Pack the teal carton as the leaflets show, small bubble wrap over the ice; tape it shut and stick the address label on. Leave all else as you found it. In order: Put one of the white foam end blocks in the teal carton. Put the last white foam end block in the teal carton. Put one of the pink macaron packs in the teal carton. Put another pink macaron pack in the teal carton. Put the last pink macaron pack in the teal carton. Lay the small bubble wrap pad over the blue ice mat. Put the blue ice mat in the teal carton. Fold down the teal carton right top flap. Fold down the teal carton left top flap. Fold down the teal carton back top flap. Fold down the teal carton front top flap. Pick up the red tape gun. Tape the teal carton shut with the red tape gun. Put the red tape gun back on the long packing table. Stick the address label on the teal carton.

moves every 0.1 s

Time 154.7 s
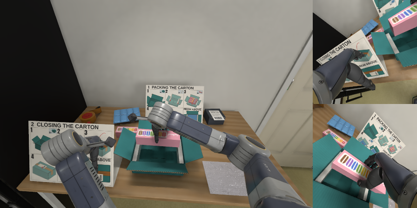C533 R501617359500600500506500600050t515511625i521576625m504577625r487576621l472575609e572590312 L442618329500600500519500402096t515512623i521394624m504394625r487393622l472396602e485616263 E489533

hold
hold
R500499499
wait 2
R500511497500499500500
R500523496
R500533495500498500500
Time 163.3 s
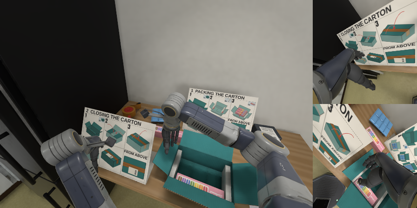C534 R511620342497591458505542591044t515518625i521577626m504576626r488577622l473579609e581584310 L442618329500600500519500402096t515512623i521394624m504394625r487393622l472396602e485616263 E489533

hold
hold
hold
hold
R509499506501502500500t500495500i500504500m500505500r500505500l500505500
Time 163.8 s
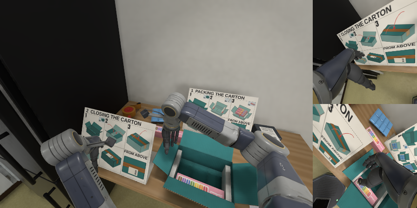C533 R512620343497591458505542591044t515517625i521577626m504577626r488577622l473579609e581584310 L442618329500600500519500402096t515512623i521394624m504394625r487393622l472396602e485616263 E489533

R520499514501504500500t500487500i500513500m500513500r500513500l500510500
R531499522502506499500t500482500i500518500m500518500r500518500l500515498
R538499528503506499500i500513499
R542499531503506499500i500506499l500506498e517495491
R542499531503507499500l500503499e516493492
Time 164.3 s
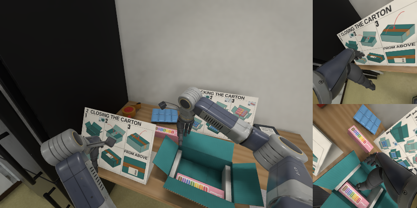C533 R528620355494592462515539591080t515499625i521595625m504595626r488595622l473595607e588583306 L442618329500600500519500402096t515512623i521394624m504394625r487393622l472396602e485616263 E489533

R542499531503507500500e513494493
R542499531502506500500e509495495
R543498531502506499500e506494497
R542499531503506499500e504493499
R542502531503506499500
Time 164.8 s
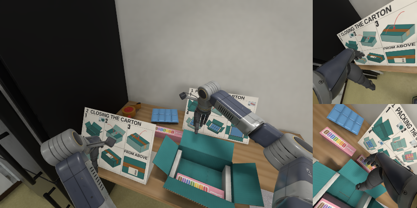C533 R554620375490594467527535590082t515499625i521595625m504595626r488596622l473596607e594580303 L442618329500600500519500402096t515512623i521394624m504394625r487393622l472396602e485616263 E489533

R542506530503506499500
R540512529503506499500
R537520528503505499500
R532530525503505499500
R527537521502505499500e487506507
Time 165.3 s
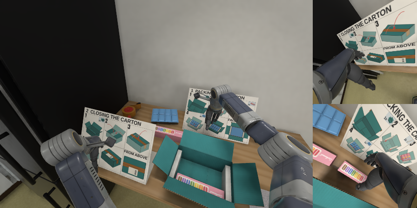C534 R575631391488595471536531588082t515499625i521595625m504595626r488596622l473596607e591581305 L441618329500600500519500402096t515512623i521394624m504394625r487393622l472396602e485616263 E489533

R522541516502503499500
R517541513502503499500
R511534509
R506523505502501499500
R502511501
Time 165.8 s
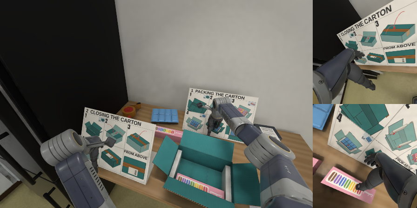C534 R583649396488596473540530587082t515499625i521595625m504595626r488596622l473596607e583585308 L442618329500600500519500402096t515512623i521394624m504394625r487393622l472396602e485616262 E489533

R499503499
hold
hold
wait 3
R498498498
hold
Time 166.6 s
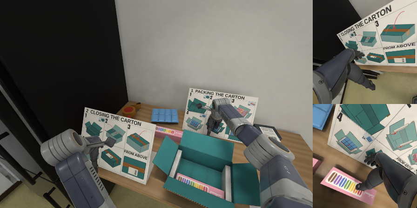C534 R583649397488596474540529587082t515499625i521595625m504595626r488596622l473596607e583586308 L442618329500600500519500402096t515512623i521394624m504394625r487393622l472396602e485616263 E489533

hold
hold
R496504491
R494509483
R492512476500501500500
R490512473
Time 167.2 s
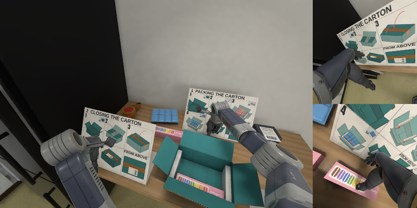C534 R581653391488596474540529587082t515499625i521595625m504595626r488596622l473596607e589591303 L442618329500600500519500402096t515512623i521394624m504394625r487393622l472396602e485616263 E489533

R490511475e514512484
R491509481
R494509489
R497511495
R500512498
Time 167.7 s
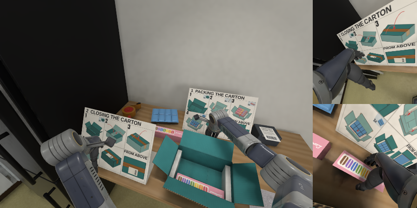C533 R577658383488596474541529587082t515499625i521595625m504595626r488596622l473596607e593596297 L441618329500600500519500402096t515512623i521394624m504394625r487393622l472396602e485616263 E489533

R500510499
R499505499
hold
hold
Rt500503500i500495500m500496500r500496500l500496502
